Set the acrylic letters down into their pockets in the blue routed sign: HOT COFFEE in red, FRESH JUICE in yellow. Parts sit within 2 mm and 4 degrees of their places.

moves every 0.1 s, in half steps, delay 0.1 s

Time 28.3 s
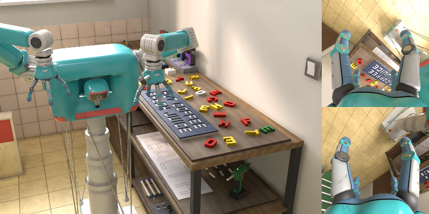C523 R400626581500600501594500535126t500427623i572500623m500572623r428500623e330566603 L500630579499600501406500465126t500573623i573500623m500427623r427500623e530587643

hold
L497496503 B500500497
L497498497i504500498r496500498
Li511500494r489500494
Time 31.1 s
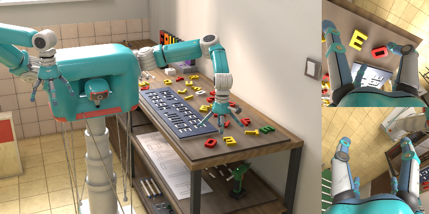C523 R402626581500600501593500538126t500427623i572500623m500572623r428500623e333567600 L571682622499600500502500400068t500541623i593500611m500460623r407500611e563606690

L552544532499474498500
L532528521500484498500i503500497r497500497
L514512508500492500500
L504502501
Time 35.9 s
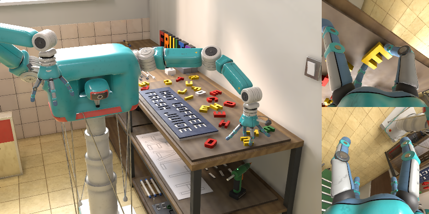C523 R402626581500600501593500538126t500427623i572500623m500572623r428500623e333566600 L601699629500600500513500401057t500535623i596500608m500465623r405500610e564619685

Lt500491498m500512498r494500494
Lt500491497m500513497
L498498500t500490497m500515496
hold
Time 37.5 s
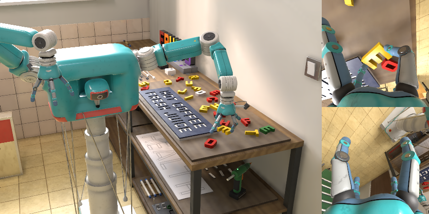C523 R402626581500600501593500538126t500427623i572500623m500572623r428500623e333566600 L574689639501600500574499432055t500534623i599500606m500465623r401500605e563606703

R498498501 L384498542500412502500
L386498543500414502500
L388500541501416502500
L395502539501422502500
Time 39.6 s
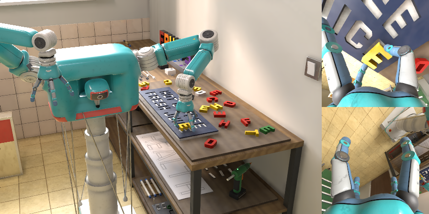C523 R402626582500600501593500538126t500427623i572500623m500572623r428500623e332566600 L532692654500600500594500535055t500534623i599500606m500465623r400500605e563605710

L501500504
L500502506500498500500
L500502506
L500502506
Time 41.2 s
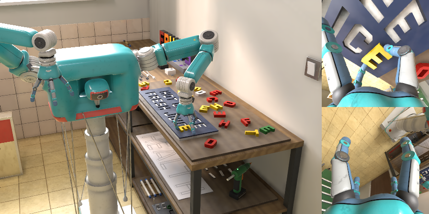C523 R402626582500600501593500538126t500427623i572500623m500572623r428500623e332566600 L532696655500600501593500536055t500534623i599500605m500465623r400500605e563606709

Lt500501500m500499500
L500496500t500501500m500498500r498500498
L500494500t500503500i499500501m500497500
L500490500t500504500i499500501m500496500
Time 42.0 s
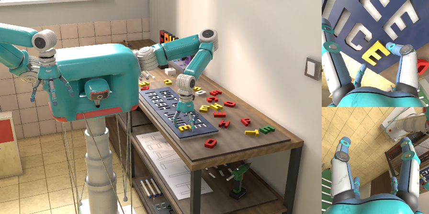C523 R402626582500600501593500538126t500427623i572500623m500572623r428500623e332566600 L532692654500600501595500532067t500540623i598500607m500459624r402500607e562605711

L524488471500564500500
L530494462500582500500
L533496459500590500500
L535496459498592500500e501498473
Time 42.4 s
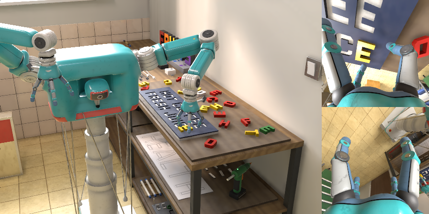C523 R402626582500600501593500538126t500427623i572500623m500572623r428500623e332566600 L538690647500600501598500481068t500540623i597500608m500459624r403500608e563605708

L535498461498592500500e501498473
R500496502 L533498459499592498500e502504469
L533498459500592498500e502504469
L535496459500592500500e500504469
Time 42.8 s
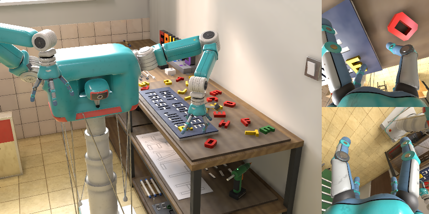C523 R402626582500600501593500538126t500427623i572500623m500572623r428500623e332566600 L546690639500600500564500423068t500540623i597500608m500459624r403500608e563605702

L533496459500592500500e500504469
L533496461498592500500
L532498463498590500500
L532502465500584500500
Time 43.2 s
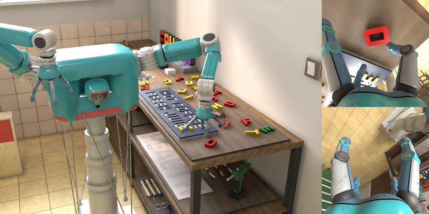C523 R402626582500600501593500538126t500427623i572500623m500572623r428500623e332566600 L554690629500600500493500400068t500540623i597500608m500459624r403500608e563606694

L524510469500570498500
L518516478499552498500
R500498502 L511514488498532500500
L505508495500516500500
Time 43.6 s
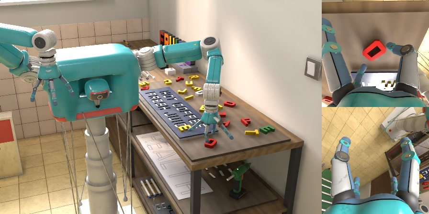C523 R402626581500600501593500538126t500427623i572500623m500572623r428500623e332566600 L559693623500600500454500411068t500540623i597500608m500459624r403500608e563609689

hold
L500500502
hold
L500498502
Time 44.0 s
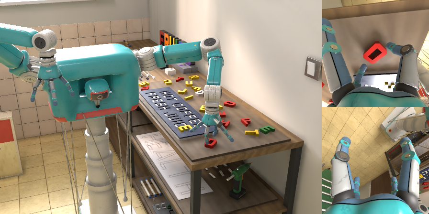C523 R402626581500600501593500538126t500427623i572500623m500572623r428500623e333566600 L559694623500600500452500412068t500540623i597500608m500459624r403500608e563610689

hold
hold
hold
hold
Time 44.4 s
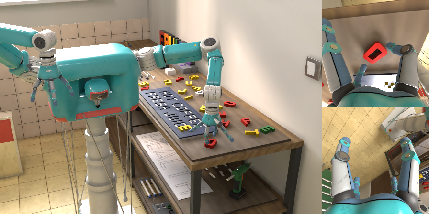C523 R402626581500600501593500538126t500427623i572500623m500572623r428500623e333566600 L559694623500600500452500412068t500540623i597500608m500459624r403500608e563610689

L498496501
hold
hold
hold
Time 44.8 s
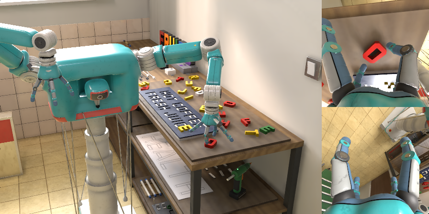C523 R402626582500600501593500538126t500427623i572500623m500572623r428500623e333566600 L559694623500600500452500412068t500540623i597500608m500459624r403500608e563610689

L499502504
L500508506
L500514506
L501518504498500500500
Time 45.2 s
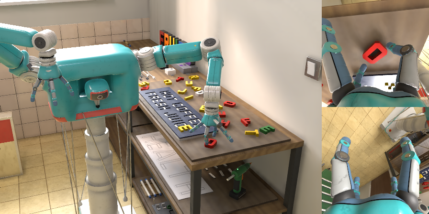C523 R402626582500600501593500538126t500427623i572500623m500572623r428500623e333566600 L559696624500600500452500412068t500540623i597500608m500459624r403500608e563610689

L500516502
L500510502
L500504502
hold
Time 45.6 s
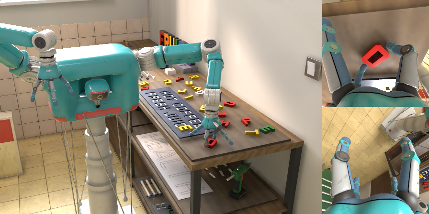C523 R402626582500600501593500538126t500427623i572500623m500572623r428500623e333566600 L559699624500600500452500412068t500540623i597500608m500459624r403500608e564612689

hold
hold
Lt500493500i501500498m500508500r498500497
hold
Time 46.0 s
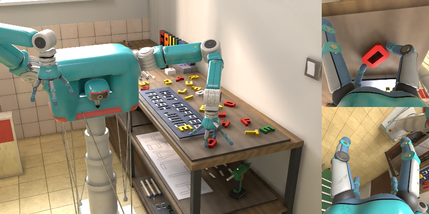C523 R402626582500600501593500538126t500427623i572500623m500572623r428500623e333566600 L559699624500600500452500412068t500540623i597500608m500459624r403500608e564612689

Lr497500497
Lm500504499r496500496
Lt500496499m500506498
Lt500494499m500508498r498500498
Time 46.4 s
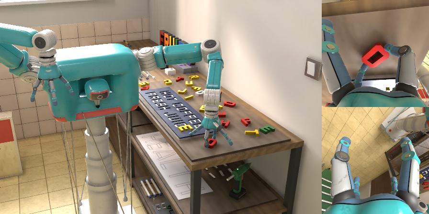C523 R402626582500600501593500538126t500427623i572500623m500572623r428500623e333566600 L559699624500600500452500412057t500535624i595500609m500464624r401500606e564612689

Lt500492498m500510497
Lt500491498m500511498
Lt500490497m500513497
Lt500489497m500514497
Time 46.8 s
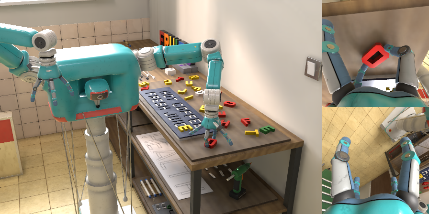C523 R402626582500600501593500538126t500427623i572500623m500572623r428500623e333566600 L559699624500600500452500412056t500534623i595500609m500465623r400500605e564612689

hold
hold
L500490502
L500478502
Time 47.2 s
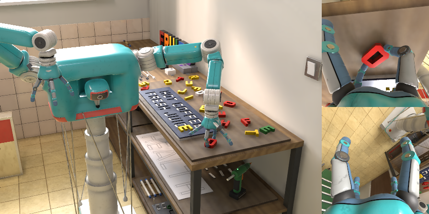C523 R402626582500600501593500538126t500427623i572500623m500572623r428500623e333566600 L559699624500600500452500412055t500533623i595500609m500465623r400500605e564612689

L498462501
L498452501e497476512
L500458500
L500472502
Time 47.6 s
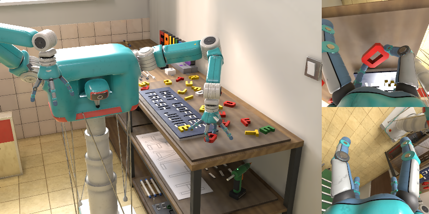C523 R402626582500600501593500538126t500427623i572500623m500572623r428500623e333567600 L559691624500600499452500412055t500533623i595500609m500465623r400500605e563609691

L500484502
hold
hold
hold
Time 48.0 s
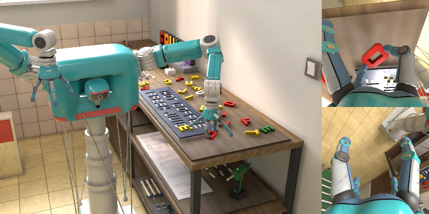C523 R402626582500600501593500538126t500427623i572500623m500572623r428500623e333567600 L559689624500600500452500412055t500533623i595500609m500465623r400500605e563607691

B499500500
B495500499
B488500499
B481500499
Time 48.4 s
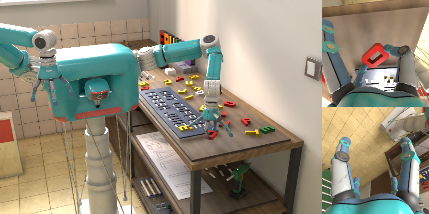C523 R402626582500600501593500538126t500427623i572500623m500572623r428500623e332567601 L558689625500600500452500412055t500533623i595500609m500465623r400500605e563607692

B475500496
L499496504 B470501494
B464501493
B457501493
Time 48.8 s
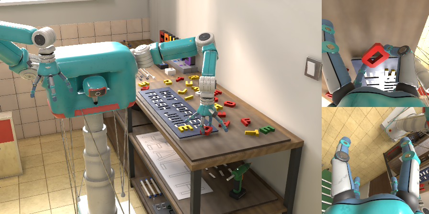C523 R397626595500600501592500538126t500427623i572500623m500572623r428500623e327567614 L553689639500600500453500412055t500533623i595500609m500465623r400500605e557607707

B452502493
B448502493
B443502494
B439502495
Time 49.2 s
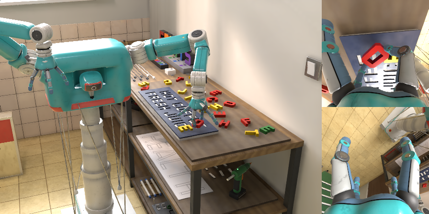C523 R389626614500600501593500538126t500427623i572500623m500572623r428500623e320567629 L546689657500600500452500412055t500533623i595500609m500465623r400500605e551607721

B436502496
B432501497
B431501498
B429501498
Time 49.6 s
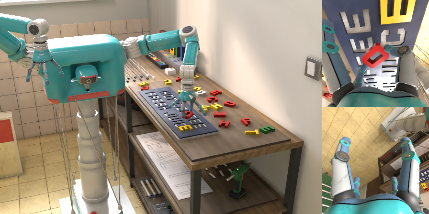C523 R377626641500600501593500537126t500427623i572500623m500572623r428500623e309567656 L534689682500600500451500413055t500533623i595500609m500465623r400500605e540607746

B427501499
B427501499
B428501499
B428501500
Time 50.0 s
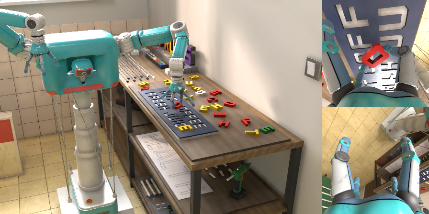C523 R365626670500600501593500536126t500427623i572500623m500572623r428500623e297567686 L522689711500600500451500413055t500533623i595500609m500465623r400500605e529607774

B429501500
B431500500
B433500500
B436500500
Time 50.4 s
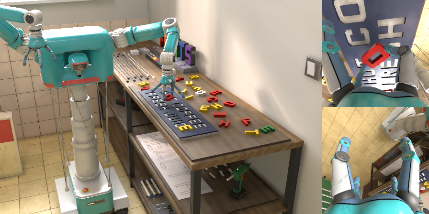C523 R353626699500600501593500536126t500427623i572500623m500572623r428500623e286567715 L511689739500600500451500413055t500533623i595500609m500465623r400500605e517607803

B440500500
B444500499
B448500499
B453500499
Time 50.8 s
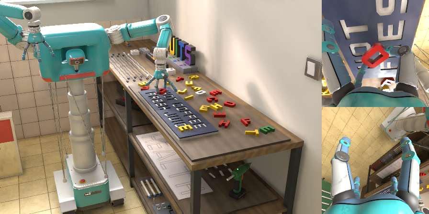C523 R344626723500600501593500536126t500427623i572500623m500572623r428500623e276567740 L502689763500600500451500413055t500533623i595500609m500465623r400500605e508607827

B458500498
B464500498
B469500499
B476500499
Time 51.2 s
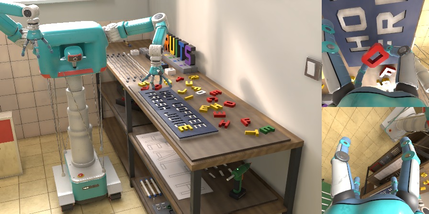C523 R338626739500600501593500536126t500427623i572500623m500572623r428500623e269567757 L495689779500600500450500413055t500533623i595500609m500465623r400500605e501607845

B482500499
B489500499
B495500499
hold
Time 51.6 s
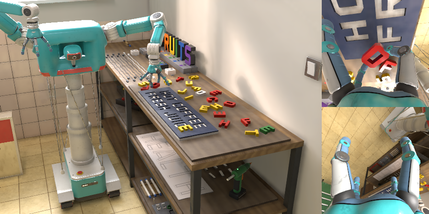C523 R335626746500600501593500536126t500427623i572500623m500572623r428500623e266567765 L493689785500600499450500413055t500533623i595500609m500465623r400500605e498607852

hold
hold
hold
hold
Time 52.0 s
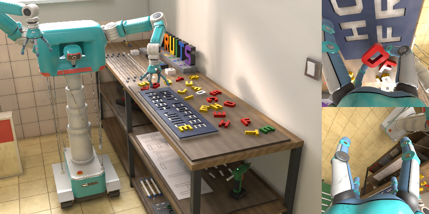C523 R335626746500600501593500536126t500427623i572500623m500572623r428500623e266567766 L492689785500600500450500413055t500533623i595500609m500465623r400500605e498607852

hold
L505496495500506500500
L514496485500514500500
L532496465498532500500
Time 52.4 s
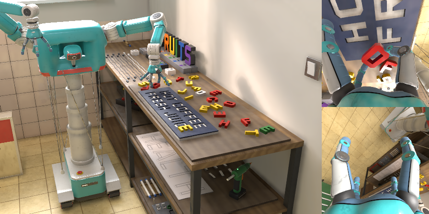C523 R335626746500600501593500536126t500427623i572500623m500572623r428500623e266567766 L493689784500600500447500415055t500533623i595500609m500465623r400500605e498607852

L547496444498550500500
L559498431499560498500
L562500429499562498500
L553502439498554500500
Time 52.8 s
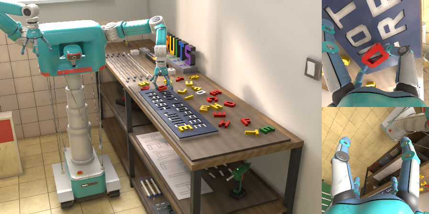C523 R335626746500600501593500536126t500427623i572500623m500572623r428500623e266567766 L504689772500600499420499440055t500533623i595500609m500465623r400500605e497611843

L540508457498540500500
L525508475499524498500
L511504488499512498500
L503500497
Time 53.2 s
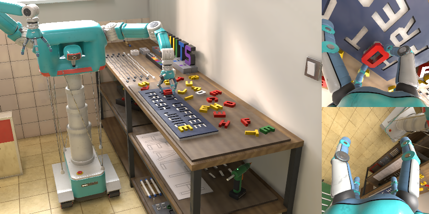C523 R335626746500600501593500536126t500427623i572500623m500572623r428500623e266567766 L512691763500600498407499463055t500533623i595500609m500465623r400500605e494617831

hold
L500496502500500500500
L500496502
hold
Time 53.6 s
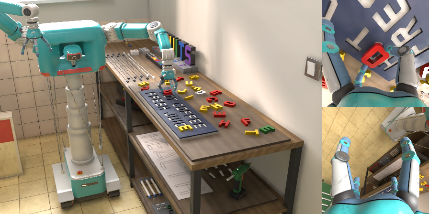C523 R335626746500600501593500536126t500427623i572500623m500572623r428500623e266567766 L512692763500600498407499463055t500533623i595500609m500465623r400500605e494618831

hold
hold
hold
hold
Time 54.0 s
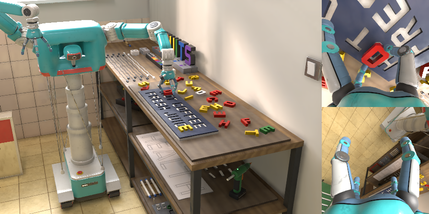C523 R335626746500600501593500536126t500427623i572500623m500572623r428500623e266567766 L512692763500600498407499463055t500533623i595500609m500465623r400500605e494617831

L499496504
hold
hold
hold
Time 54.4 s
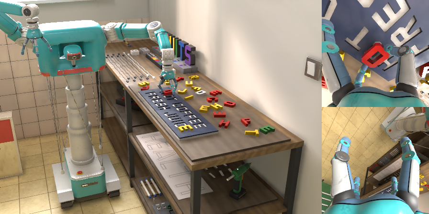C523 R335626746500600501593500536126t500427623i572500623m500572623r428500623e266567766 L512691763500600498407499464055t500533623i595500609m500465623r400500605e494617832

hold
hold
hold
L501502504502500500500
L503508505
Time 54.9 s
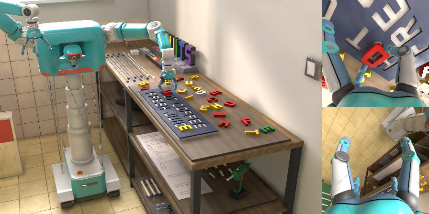C523 R335626746500600501593500536126t500427623i572500623m500572623r428500623e266567766 L512691763500600498407499463055t500533623i595500609m500465623r400500605e494617832

L503510505
L501510504502500500500
L500508502
L500506502
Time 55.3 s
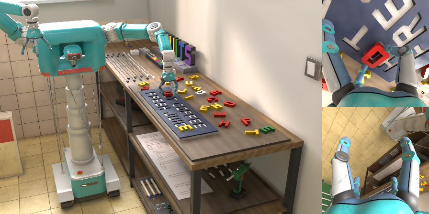C523 R335626746500600501593500536126t500427623i572500623m500572623r428500623e266567766 L513694764499600500407499463055t500533623i595500609m500465623r400500605e494619831

L500506502
L500506502
L500504502
L500502502
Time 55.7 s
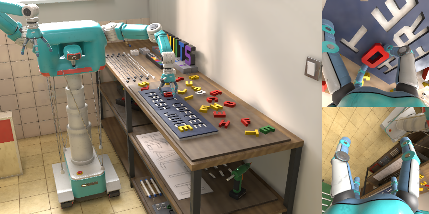C523 R335626746500600501593500536126t500427623i572500623m500572623r428500623e266567766 L513696764499600500407499463055t500534623i595500609m500465623r400500605e493620830

L500500502
hold
Lt500499500m500503500r501500500
Lm500505499
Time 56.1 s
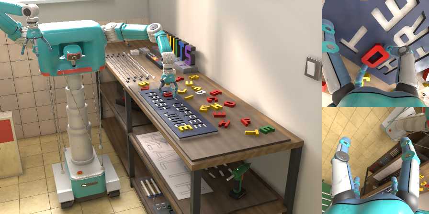C523 R335626746500600501593500536126t500427623i572500623m500572623r428500623e266567766 L513697764500600500407500463055t500534623i595500609m500465623r400500605e493620830

Li503500498m500504500r500500499
Lt500498500i501500499m500502500r498500498
Lt500499500i499500501m500499500
Lt500501500m500498500
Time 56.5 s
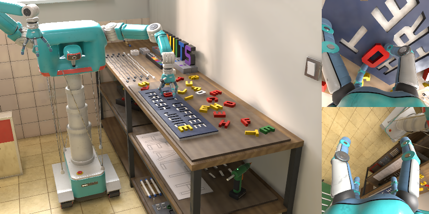C523 R335626746500600501593500536126t500427623i572500623m500572623r428500623e266567766 L513696764500600500407500463057t500535624i596500608m500465624r403500608e493620830

Lt500502500m500496500
L500494502t500504499m500495500
L500488502t500505500i501500500m500494500r500500499
L501478502t500503500m500496500r501500501
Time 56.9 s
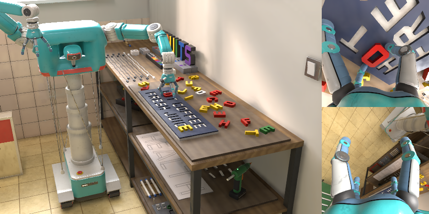C523 R335626746500600501593500536126t500427623i572500623m500572623r428500623e266567766 L513696764500600500407500463064t500538623i595500609m500461624r402500607e493620831

L502470507t500502500m500499500
L511470528
L525476556
L540486587r500500499e523474572
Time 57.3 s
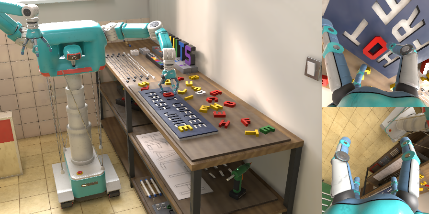C523 R335626745500600501593500536126t500427623i572500623m500572623r428500623e266567766 L515691768500600500407500463069t500541623i596500609m500459624r404500608e495617834

L549496606
L553498615
L553498615
L553498615r498500498
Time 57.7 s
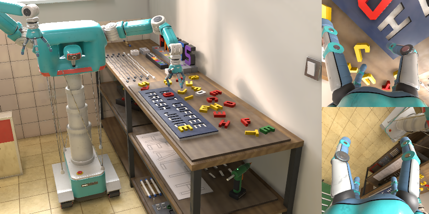C523 R335626746500600501593500536126t500427623i572500623m500572623r428500623e266567766 L527690794500600500407500463069t500541623i596500609m500459624r407500611e499612857

L555498615500498500500r498500498
L555498615r498500498
L555498615r498500498
L553500615r498500498
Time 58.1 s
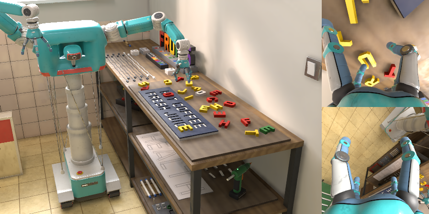C523 R335626746500600501593500536126t500427623i572500623m500572623r428500623e266567766 L537690816500600499407500463069t500541623i596500609m500459624r408500612e499610870

L553500615r496500496
L552500610
L550502604
L540510585
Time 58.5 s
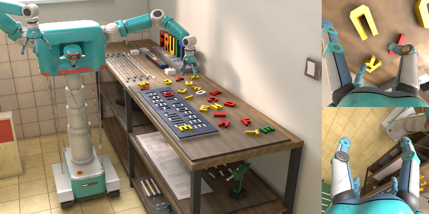C523 R335626746500600501593500536126t500427623i572500623m500572623r428500623e266567766 L550690843500600500407500463069t500541623i596500609m500459624r408500612e496608883

L531516564502498500500
L517516537
L508510517500500500500
L502504507
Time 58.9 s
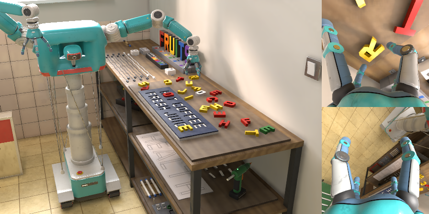C523 R335626746500600501593500536126t500427623i572500623m500572623r428500623e266567766 L554693853499600500408500462069t500541623i596500609m500459624r408500612e496609884

hold
hold
hold
hold
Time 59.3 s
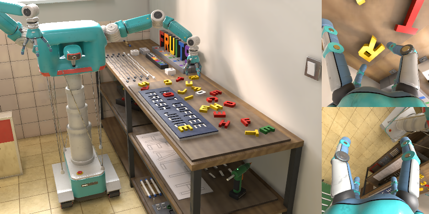C523 R335626746500600501593500536126t500427623i572500623m500572623r428500623e266567766 L554694853500600500407500462069t500541623i596500609m500459624r408500612e496609884

hold
L501500502
L503506503
L503514503500502498500
